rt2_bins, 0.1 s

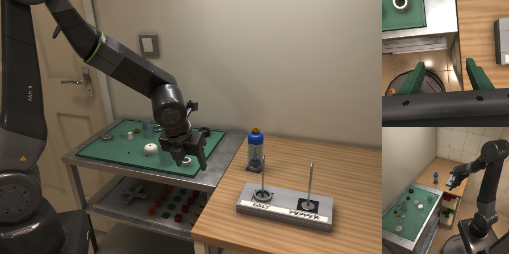R 477 112 127, 23 32 -92, 82 -57 1, 64. Base. Camera 364 -651 603, 14 89 -43, 98 -19 -7

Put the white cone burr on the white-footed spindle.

0 115 142 129 126 130 119 115 128 128 128
